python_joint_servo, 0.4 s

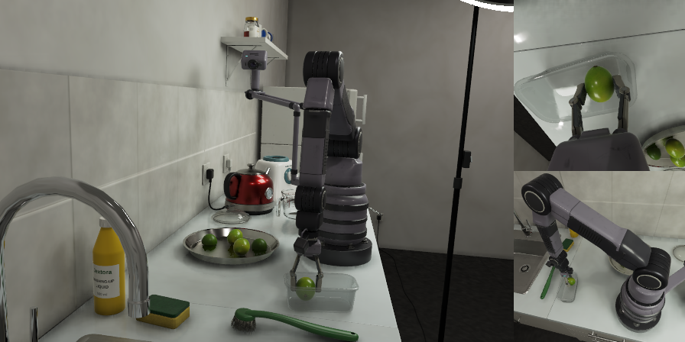R joints -35 55 120 0 6 -19, 303 208 48, 0 0 -100, 80 -59 0, 43. Camera 937 918 457, -56 -81 -16, -83 56 3
arm.servo_j([-0.603, 0.953, 2.089, -0.004, 0.102, -0.326])
arm.gripper.move(0.043)

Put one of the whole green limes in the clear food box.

arm.servo_j([-0.603, 0.985, 2.079, -0.005, 0.079, -0.325])
arm.gripper.move(0.058)
